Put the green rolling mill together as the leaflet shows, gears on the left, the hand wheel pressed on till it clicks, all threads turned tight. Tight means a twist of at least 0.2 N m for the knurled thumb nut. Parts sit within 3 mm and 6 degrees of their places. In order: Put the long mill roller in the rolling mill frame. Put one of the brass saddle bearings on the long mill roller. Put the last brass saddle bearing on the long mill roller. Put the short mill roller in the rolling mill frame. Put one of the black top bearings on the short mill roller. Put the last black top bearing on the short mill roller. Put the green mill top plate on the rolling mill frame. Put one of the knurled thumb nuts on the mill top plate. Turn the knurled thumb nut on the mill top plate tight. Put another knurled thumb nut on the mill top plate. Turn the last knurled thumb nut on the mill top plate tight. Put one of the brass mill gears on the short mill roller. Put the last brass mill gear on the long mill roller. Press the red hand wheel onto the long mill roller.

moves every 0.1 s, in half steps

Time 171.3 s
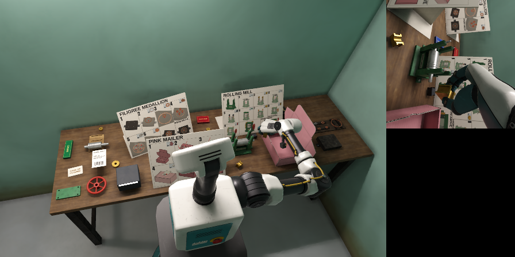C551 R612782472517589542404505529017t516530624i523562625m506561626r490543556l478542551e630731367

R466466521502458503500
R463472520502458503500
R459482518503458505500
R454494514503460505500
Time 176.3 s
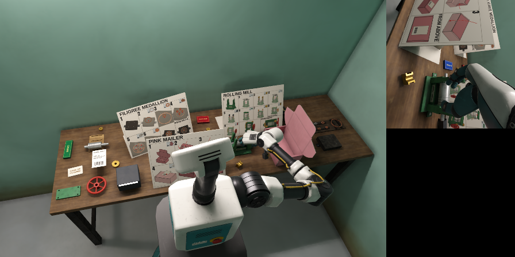C551 R587792455516593535405505531036t515521624i523573626m507573625r490540566l479540559e630734360

R473550477501542502500
R475548474503542501500
R477548472503542501500
R478546471506542501500
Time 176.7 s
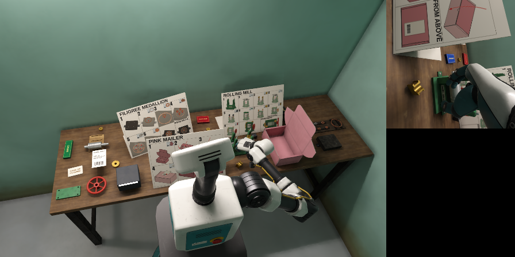C551 R583802450523592530417503556036t515521624i523573626m507573625r490540566l479540559e621752350

R481542472506538501500
R482538473503536501500
R485532481503530501500
R487524487502524499500
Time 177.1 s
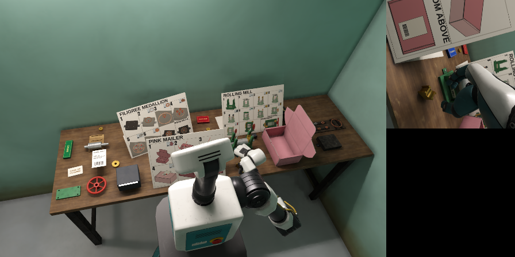C551 R580809445529592527432500573036t515521624i523573626m507573625r490540566l479540559e606767341

R493514493
R496504498500504500500
hold
hold
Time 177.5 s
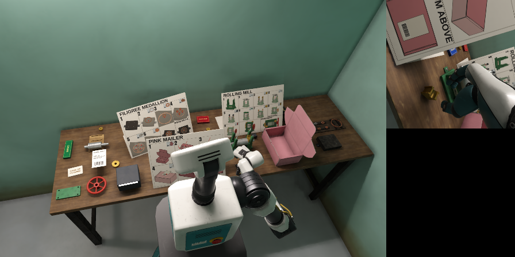C551 R580810444530592526434500575036t515521624i523573626m507573625r490540566l479540559e602770339

hold
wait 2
R496498501
hold
R497498502
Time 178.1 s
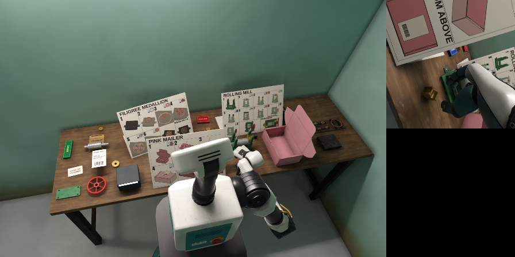C551 R579810444530592526434500575036t515521624i523573626m507573625r490540566l479540559e602770339

hold
hold
hold
R498520501500502500500
R499544503
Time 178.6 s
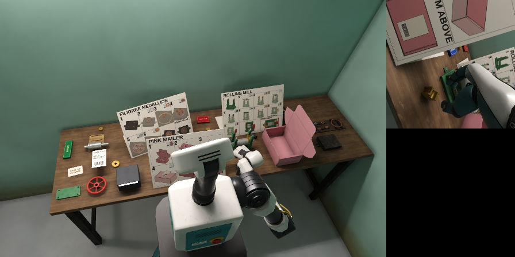C551 R579811445530592526435500576036t515521624i523573626m507573625r490540566l479540559e601771339

R499560503500502500500
R499558503
R498548501500502500500
R498534501
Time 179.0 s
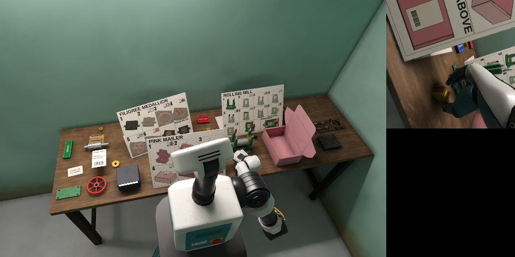C551 R580823445530592525435500576036t515521624i523573626m507573625r490540566l479540559e594774338

R498518501
hold
hold
hold
Rt500505500i500494500m500495500
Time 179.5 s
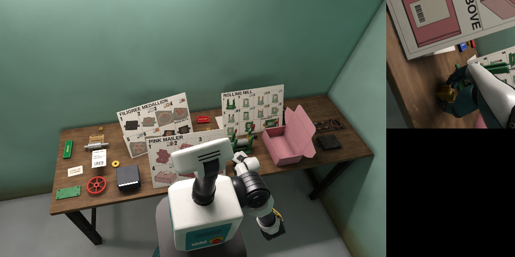C551 R580825445530592525436500577036t515521624i523573626m507573625r490540566l479540559e592775338

hold
Ri500494500m500495500
Rt500504500i500494500m500495500
Rt500504500i500494500m500495500
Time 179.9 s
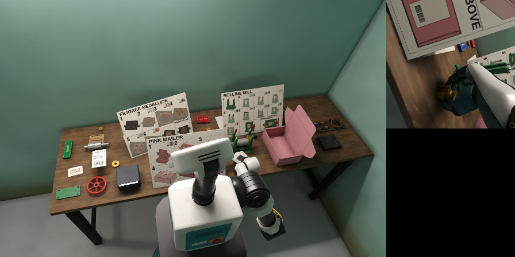C551 R580825445530592525436500577025t515526624i523566626m507567625r490540566l479540559e592775338

Rt500504500i500494500m500495500
Rt500499500i500494500m500495500
Ri500499500m500495500
Rt500504499i500497499m500499499
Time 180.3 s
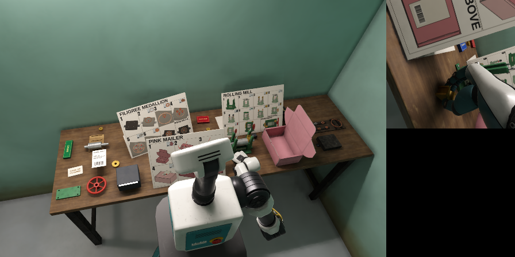C551 R580825445530592525436500577020t515526625i524561626m507561626r490540566l479540559e592775338

Rt501512497i499496498m499498498r500500498l500500499
Rt502518496i499493498m499497498r500500497l500500497
Rt502517496i499493498m499495498
R497480499m500494498r500500497
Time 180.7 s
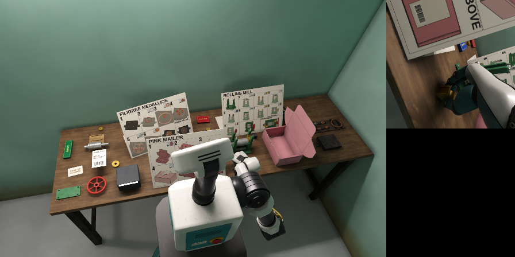C551 R580825445530592525436500577017t515529624i524561626m506562625r490540564l479540557e592775338

R497448499i499491497r500500497l501501498
R497418507500494500500t502514496l501501498
R495408513499482498500i498491497r500500497l501501498
R492412520498472497500l500500498
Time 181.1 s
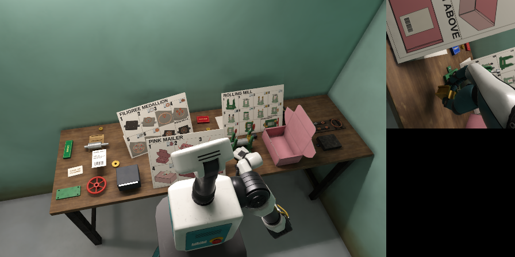C551 R579813446529592526432500574017t515529624i524561626m506562625r490540561l479541555e600771340

R487424523496464498500r500501497l500500498
R485432525494462499500
R485434525494460499500t501514496r500501498l500501498
R487434523496458498500
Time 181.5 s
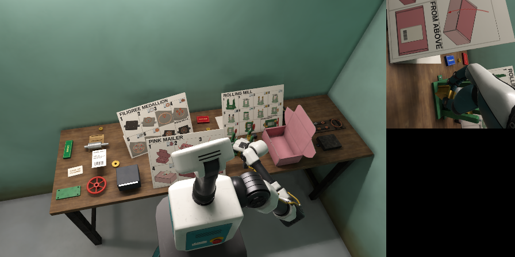C551 R577800451524592530416504555017t515529624i524561626m506562625r490541558l479541553e612762350

R489432522497458499500
R491430523497460499500r499501499l500501499
R493428522497460499500
R493432522497460499500
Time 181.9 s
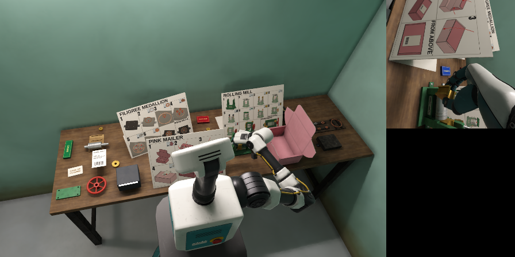C551 R575787455516593534405505530017t515529624i524561626m506562625r490542557l478542551e620750361

R491436523497460502500r500502499
R490446531498460504500
R492460542501460504500
R491480552503462505500
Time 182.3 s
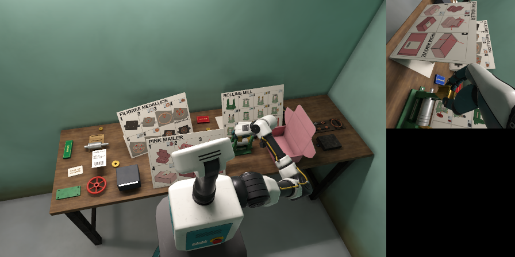C551 R574777461505593536400504503017t515529624i524561626m506562625r490543556l478542551e618749372

R494500559505464504500
R492514556505468504500
R490518546503474505500
R489514527502484503500
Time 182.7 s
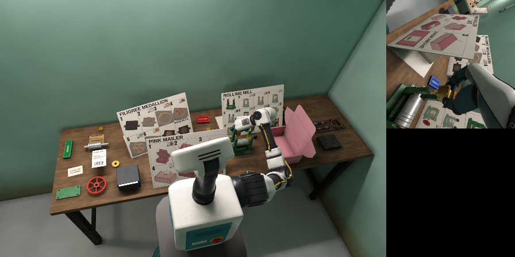C551 R572779472493592538402500482017t515529624i524561626m506562625r490543556l478542551e604754385

R493506512501492502500
R497498499
hold
hold
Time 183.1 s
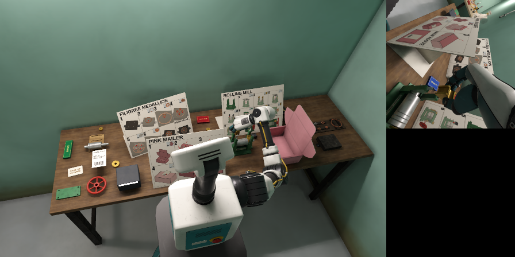C551 R571781473491592538402500478017t515529624i524561626m506562625r490543556l478542551e601755387

hold
hold
R498496497
R499496496
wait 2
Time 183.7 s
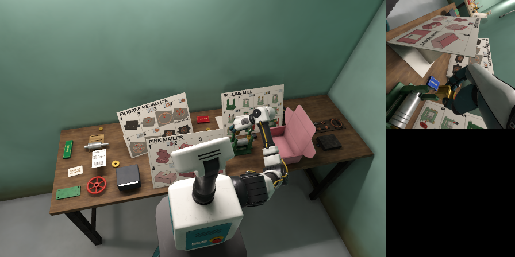C551 R571781473491592538402500478017t515529624i524561626m506562625r490543556l478542551e602755387

hold
R498514497500502500500
R497530499501506502500
R496532498
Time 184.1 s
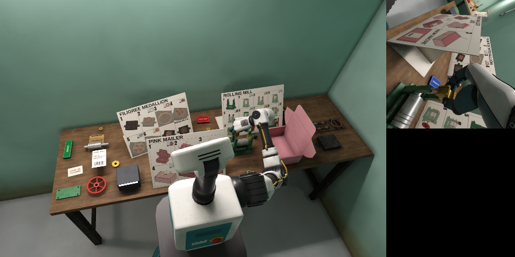C551 R571785473491592539402499480017t515529624i524561626m506562625r490543556l478542551e601756386

R497522499
R498512497500500500500
R498512497
R498516497
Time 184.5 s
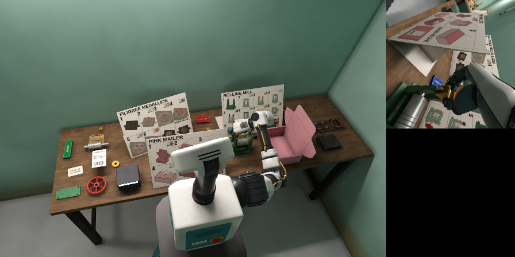C551 R571788473491592539402499481017t515529624i524561626m506562625r490543556l478542551e600758385

R499524498
R499532498
R498538497
R498540497
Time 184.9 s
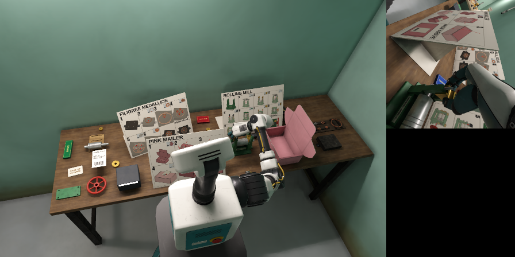C551 R571796473491592539402499481017t515529624i524561626m506562625r490543556l478542551e598759384

R499536498
R499530498
R498522497
R498516497
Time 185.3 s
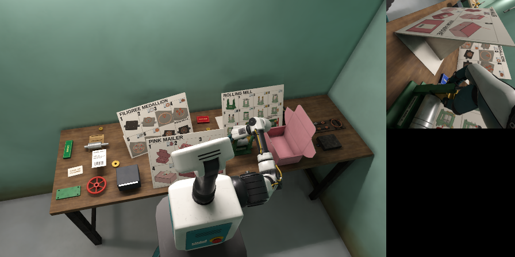C551 R571802473491592539402499481017t515529624i524561626m506562625r490543556l478542551e596761384

R499508498
R499502498
hold
hold
R498498497t501511497i499493498m500495498
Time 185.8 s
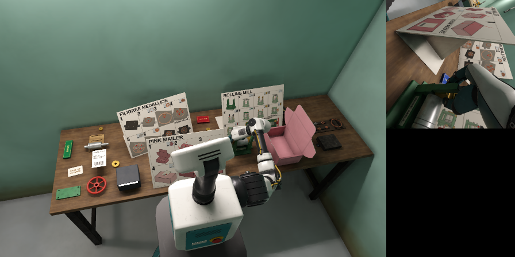C551 R571803473491592539402499481017t515529624i524561626m506562625r490543556l478542551e595762384

Rt500504499i500498499m500498499
Rt500499500i500501500m500501500
R499490498t500497500i500503500m500503500
R499462498t500495500i500505500m500505500
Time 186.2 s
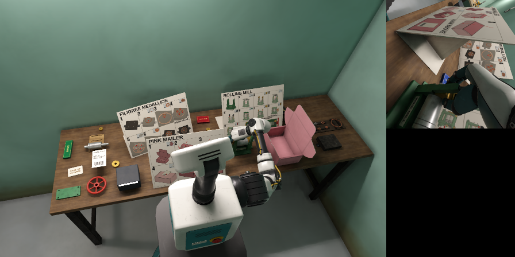C551 R571803473491592539402499481021t515527625i524563626m507563625r490543556l478542551e595762384

R499430498t500484499i500518499m500516499r500498504l501498503
R499400498t500484500i500519500m500518500r500499503l500499503
R499390498498502501500t500488500r500498507l500499504
R498404501496514501500t500496500r500500504l500499502
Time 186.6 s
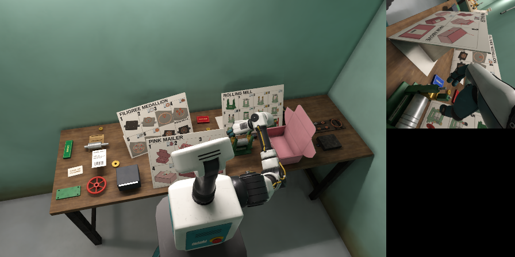C551 R571787473491592539402499481054t515512624i524582626m507581625r490542560l478541554e600757385

R498430504494526502500r500500504l501497504
R497456507493534500500i500500499r500500502l501499504
R500470507493538500500r500500502
R502480506494540502500l500500502
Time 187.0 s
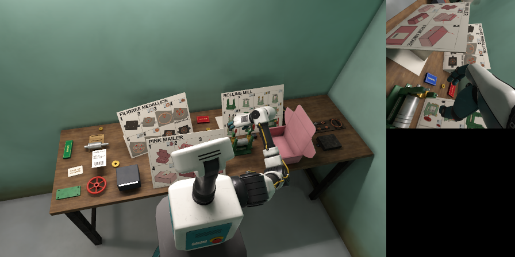C551 R572777475499594535400498501056t515511624i524582625m507583625r490541564l479539558e603755385

R503486508494538502500r500499501l500500501
R504488507496538501500r500499501
R504490507494538499500
R506490506494540499500r500500501
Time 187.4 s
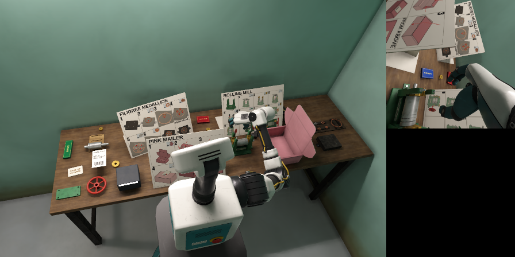C551 R573776476507595531404498527056t515511624i524583625m507583625r490540565l479539559e603757384

R507490507494540502500r500500501
R509488506494540502500
R508488504494538502500
R506486506496538501500
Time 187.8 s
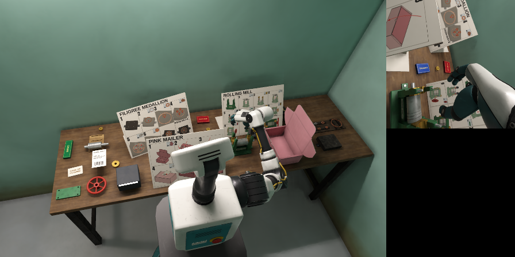C551 R575774477513596524414499552056t515511624i524583625m507583625r490540566l479539559e600758384

R506486506496540501500
R506486506496540501500
R505488504494538502500
R508488504494538502500
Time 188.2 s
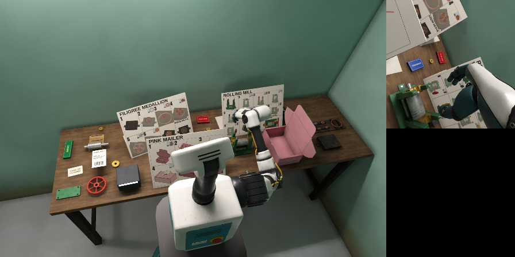C551 R577772478517597516431500572056t515511624i524583625m507583625r490540566l479539559e596761385

R508490504497540502500
R509490503496540501500
R509490503496538501500
R509488503496538501500
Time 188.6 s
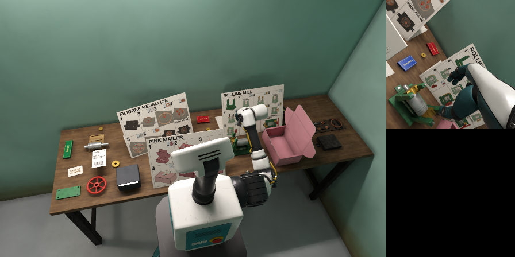C551 R579771479519598508452502588056t515511624i524583625m507583625r490540566l479539559e590762387

R508488502497538502500
R506488501497532502500
R506490501497526502500
R503494501497516499500
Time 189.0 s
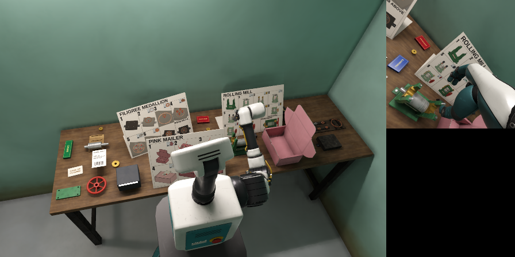C551 R581769480518598502472503596056t515511624i524583625m507583625r490540566l479539559e586763390

hold
hold
hold
B500503503
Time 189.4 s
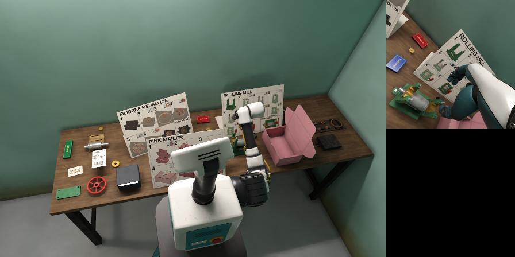C551 R581769480519598500475504597056t515511624i524583625m507583625r490540566l479539559e584763390

B501512510
B502525521
B502537532
R484492498 B502549543
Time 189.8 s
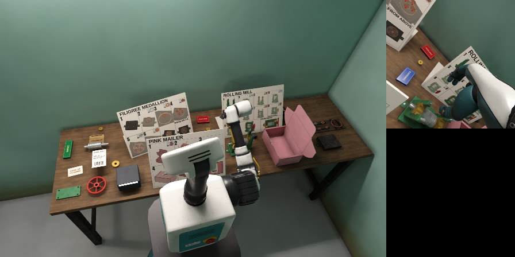C551 R560769483518598502468504595056t515511624i524583625m507583625r490540566l479539559e571763393

B502557550
B502563555
B502566558
B502564556
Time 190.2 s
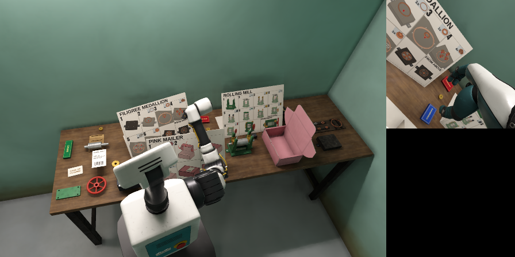C551 R508769482518598505454504588056t515511624i524583625m507583625r490540566l479539559e536763396

B502561553
B502556549
B502547541
B502536532
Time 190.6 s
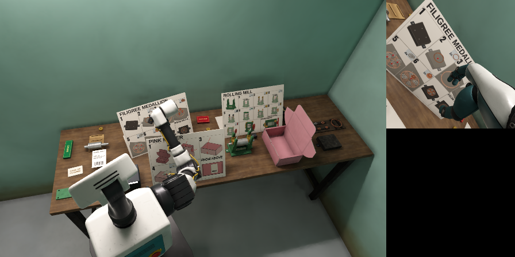C551 R466769476518598507442504582056t515511624i524583625m507583625r490540566l479539559e505763394

B501522520
B501511510
B503508508
B508515515
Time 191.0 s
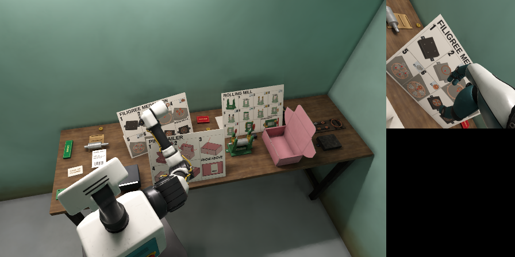C551 R457769474517598508439504579056t515511624i524583625m507583625r490540566l479539559e495763393

B514527527
B519539538
B523549547
B525555553
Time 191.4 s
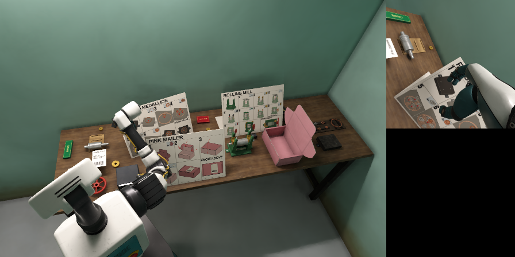C551 R417769470516598510430504572056t515511624i524583625m507583625r490540566l479539559e468764394

B527559557
B527561559
B526559557
B524553553
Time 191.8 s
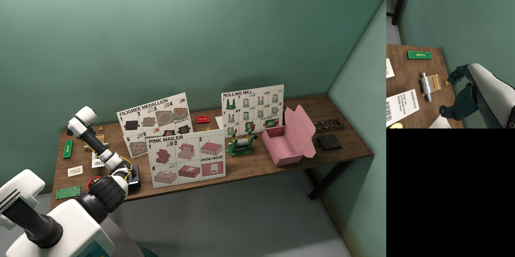C551 R365769456514598512420504559056t515511624i524583625m507583625r490540566l479539559e429763390

B522547547
B518538538
B513527526
B507514514
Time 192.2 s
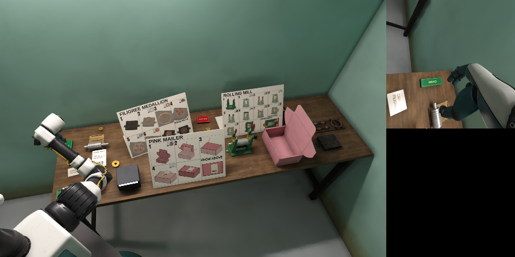C551 R335769444513598514414505551056t515511624i524583625m507583625r490540566l479539559e403763384

hold
hold
hold
hold
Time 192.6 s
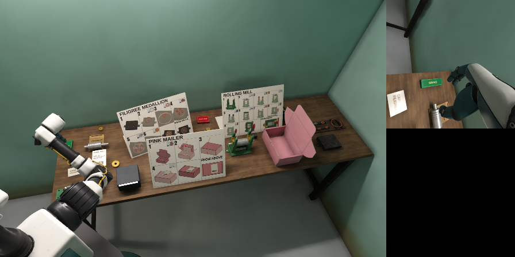C551 R336769445513598513414504551056t515511624i524583625m507583625r490540566l479539559e401763383

hold
hold
hold
hold
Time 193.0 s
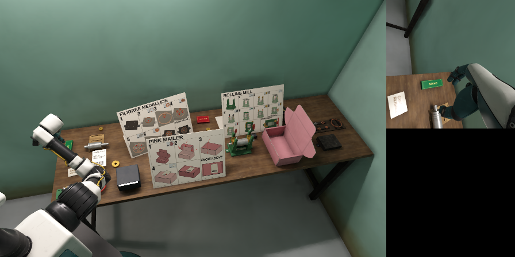C551 R334769444513598514414504551056t515511624i524583625m507583625r490540566l479539559e400763383

hold
R512514511500512500500
R524534525501524502500
R535554537501534502500
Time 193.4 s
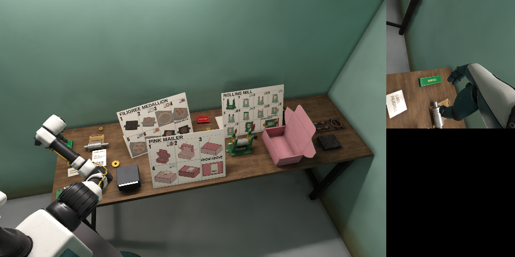C551 R338774447514598512419504559056t515511624i524583625m507583625r490540566l479539559e402764383

R542560544501538502500
R545562545501540502500
R545562545503542501500
R545564545503542501500
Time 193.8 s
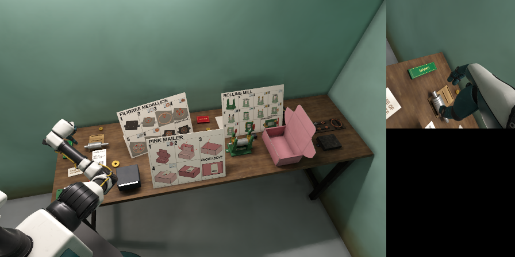C551 R346786456516598509438503578056t515511624i524583625m507583625r490540566l479539559e407765382

R545564545503542501500
R545564545504540502500
R545562545504540502500
R544560543504538502500
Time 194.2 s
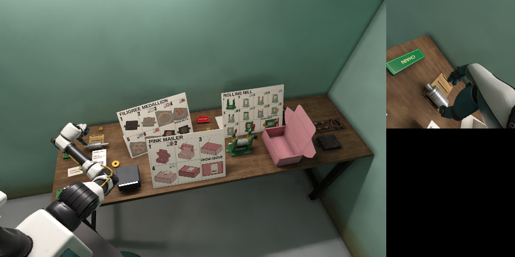C551 R355799466516599505461501592056t515511624i524583625m507583625r490540566l479539559e409766381

R540554538501536502500
R533544531501530502500
R525532522503522501500
R514516510503512501500
